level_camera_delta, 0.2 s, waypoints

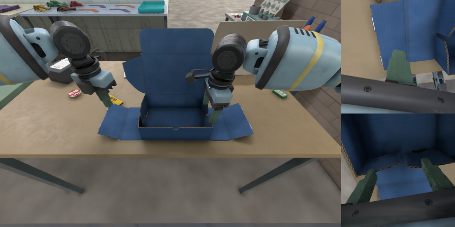R 141 349 322, -1 100 3, -8 -3 100, 78. L -223 324 333, 7 100 -1, 95 -7 -32, 0. Base. Head 0 49. Camera 1256, 0 75 66, 100 0 0

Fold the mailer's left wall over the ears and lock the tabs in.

R500514499500501500501 L456529504499474499500 B500500500 E500500
